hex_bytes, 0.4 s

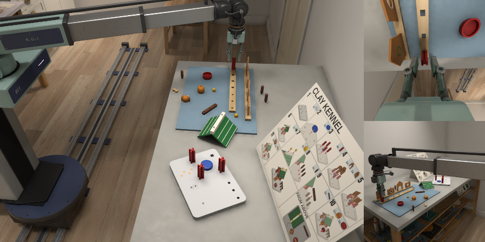R 204 747 1273, 0 100 0, -99 0 13, 30. Camera 826, -3 66 75, 100 4 0

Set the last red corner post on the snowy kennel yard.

7FD7FA836800800800B11
